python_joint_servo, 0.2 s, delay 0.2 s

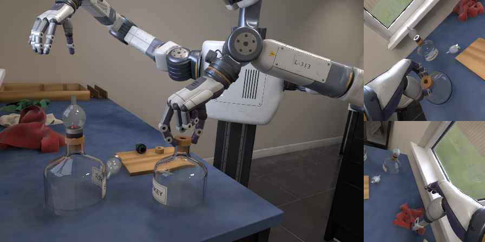R joints 52 122 -31 108 117 -70 0, 354 -521 1106, 0 0 -100, 100 0 0, 96, tips 15 -12 123, 21 106 124, 4 106 125, -13 107 122, -28 104 102. L joints 86 18 -75 97 76 -70 23, 520 -87 948, -3 -1 -100, -55 83 1, 33, tips 15 -22 124, 24 -71 126, 6 -69 125, -10 -43 56, -22 -42 51. Torso joints 582. Base. Camera 1057 40 1126, -94 -23 -25, -26 96 7
right.servo_j([0.912, 2.124, -0.543, 1.883, 2.037, -1.218, 0.003])
right.gripper.move(0.096)
right.move_thumb(0.015, -0.012, 0.123)
right.move_index(0.021, 0.106, 0.124)
right.move_middle(0.004, 0.106, 0.125)
right.move_ring(-0.013, 0.107, 0.122)
right.move_little(-0.028, 0.104, 0.102)
left.servo_j([1.504, 0.308, -1.308, 1.690, 1.326, -1.220, 0.403])
left.gripper.move(0.033)
left.move_thumb(0.015, -0.022, 0.124)
left.move_index(0.024, -0.071, 0.126)
left.move_middle(0.006, -0.069, 0.125)
left.move_ring(-0.010, -0.043, 0.056)
left.move_little(-0.022, -0.042, 0.051)
torso.move(0.582)
base.move(0.000, 0.000, 0.000)

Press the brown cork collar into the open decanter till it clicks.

left.servo_j([1.524, 0.308, -1.303, 1.703, 1.315, -1.233, 0.412])
left.gripper.move(0.038)
left.move_thumb(0.016, -0.021, 0.124)
left.move_index(0.024, -0.074, 0.126)
left.move_middle(0.006, -0.072, 0.124)
left.move_ring(-0.010, -0.041, 0.059)
left.move_little(-0.022, -0.041, 0.052)
